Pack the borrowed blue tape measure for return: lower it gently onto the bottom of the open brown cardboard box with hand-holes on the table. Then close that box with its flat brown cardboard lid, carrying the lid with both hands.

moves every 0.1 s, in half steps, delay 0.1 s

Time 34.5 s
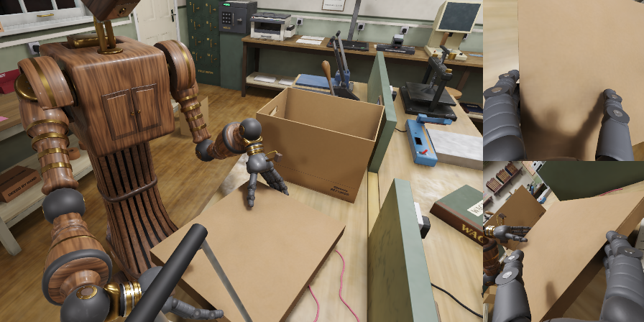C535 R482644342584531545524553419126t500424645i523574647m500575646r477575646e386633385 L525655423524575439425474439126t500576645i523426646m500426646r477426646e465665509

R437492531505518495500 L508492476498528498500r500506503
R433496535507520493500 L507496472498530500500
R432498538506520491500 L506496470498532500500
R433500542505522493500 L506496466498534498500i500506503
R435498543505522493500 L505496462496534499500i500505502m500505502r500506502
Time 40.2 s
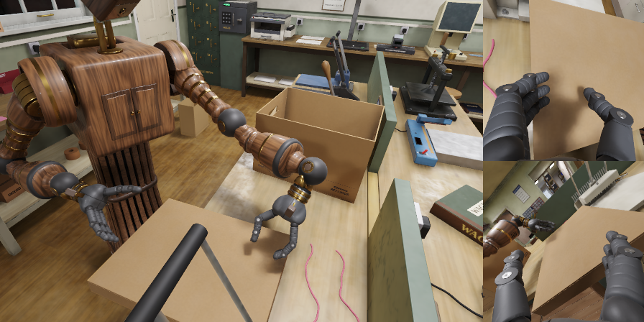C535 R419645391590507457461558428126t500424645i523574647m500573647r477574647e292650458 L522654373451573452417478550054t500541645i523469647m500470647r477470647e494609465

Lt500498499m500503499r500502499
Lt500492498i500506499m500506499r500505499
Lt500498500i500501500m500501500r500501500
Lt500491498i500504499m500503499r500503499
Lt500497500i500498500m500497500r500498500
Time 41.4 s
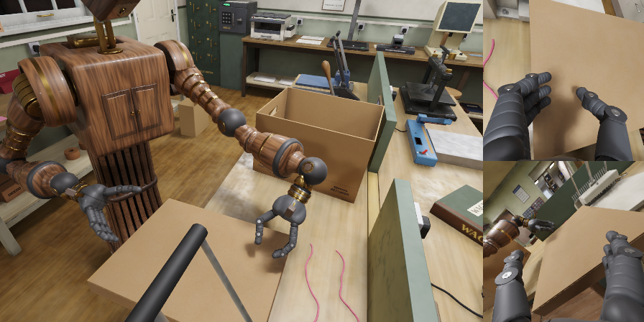C535 R420645391590507457461558428126t500424645i523574647m500573647r477574647e292650457 L522654373451573452417478550040t500530645i523472646m500472646r477472647e494609465

R498470500e498468500 L500468500e500466498
R498460502e498460498 L498460500e500460500
R498450502e497456493 L498450500e500458500
R500444500e495454487 L498446500e500460500
R500450500e497456493 L500452502e500458500
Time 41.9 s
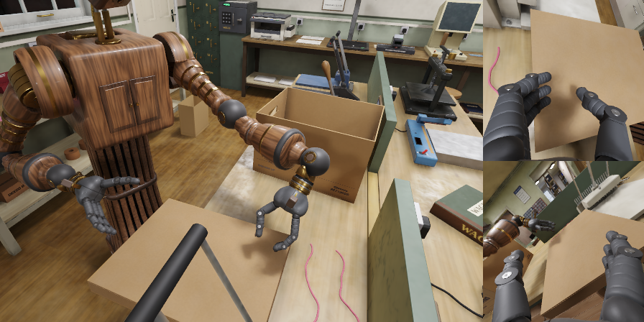C535 R419636391590507457461558428126t500424645i523574647m500573647r477574647e292641457 L522645373451573452417478551040t500530645i523472646m500472646r477472647e494600465

R500458500e500458500 L500458502e500456500
R500460500e500458502 L500458502e500456500
R500454500e500456498 L498454500e500456500
R498454500e498456498 L498454500e500454500
R498456500e498456500 L498456500e500456500
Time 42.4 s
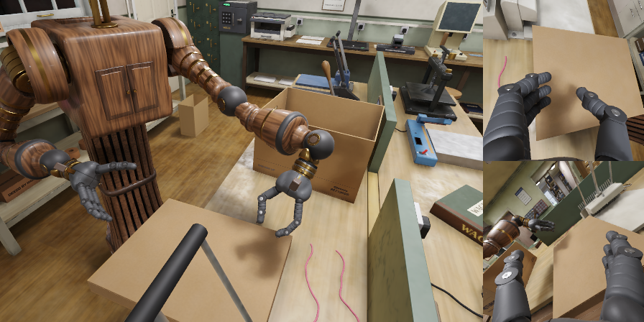C535 R420623391590507457461558428126t500424645i523574647m500573647r477574647e292629456 L522632373451573452417478551040t500530645i523472646m500472646r477472647e494588465

R500458500e500458502 L500458500e500456500
R500456500e500458500 L500456502e500456500
R500456500e500456498 L500454502e500454500
R498458502e500456502 L500456500e500454500
R498458502e500458502 L500458500e500456500
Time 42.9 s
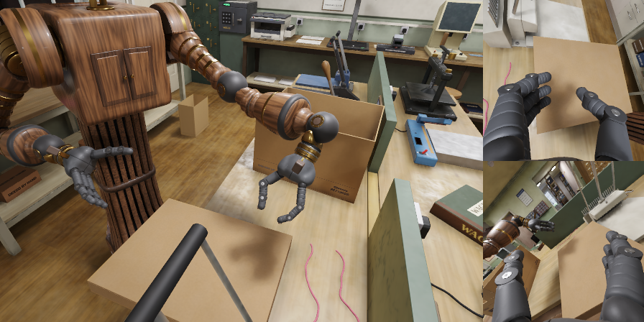C535 R420611391590507457461558428126t500424645i523574647m500573647r477574647e292617456 L522620373451573452417478551040t500530645i523472646m500472646r477472647e494576465

R500458500e500460500 L498460500e500458500
R500462500e502460502 L498462500e500458500
R500470500e504462509 L500470500e500456500
R500480500e504474509 L500480502e500468500
hold
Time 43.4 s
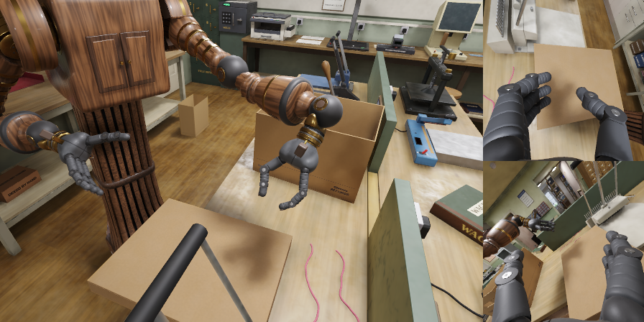C535 R419601391590507457461558428126t500424645i523574647m500573647r477574647e292606457 L522610373451573452417477551040t500530645i523472646m500472646r477472647e494564465

hold
hold
hold
hold
L523496516504492497500
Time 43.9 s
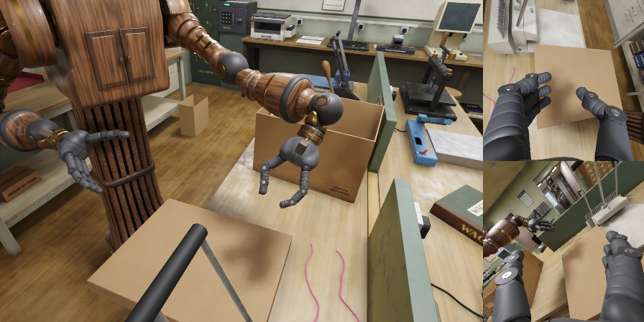C535 R420600391590507457461558428126t500424645i523574647m500573647r477574647e292605457 L522609373451573452417477551040t500530645i523472646m500472646r477472647e494563465

L549496531507480497500
R500498502 L569496550510470498500
L580496566511464496500
L584494577513460493500
L579490584513456493500
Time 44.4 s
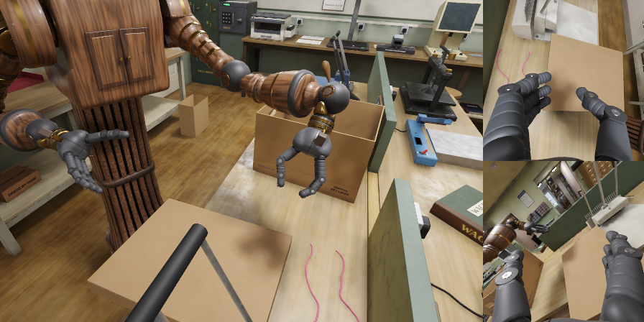C535 R420600391590507457461558428126t500424645i523574647m500573647r477574647e292605458 L536608383464578449408477531040t500530645i523472646m500472646r477472647e497573473

L573486592513456493500
L566484597511456494500
L562482600511454494500
L557480603511454494500
L549476607509456494500
